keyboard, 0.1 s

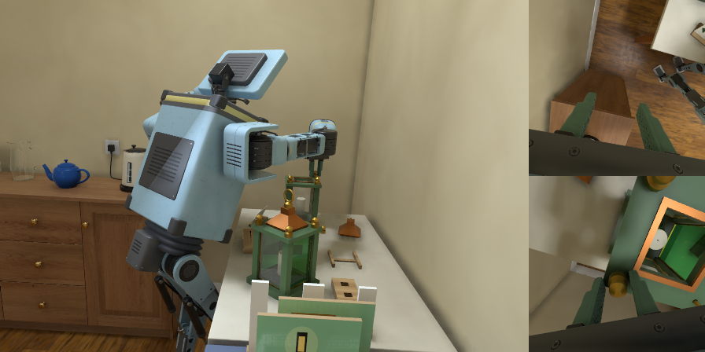R 258 405 1755, 0 100 0, -87 0 -50, 33. L -167 232 1981, 0 100 0, 0 0 -100, 55. Base. Camera 622, 1 24 97, 100 -5 0

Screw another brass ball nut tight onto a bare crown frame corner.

R> q11 z6
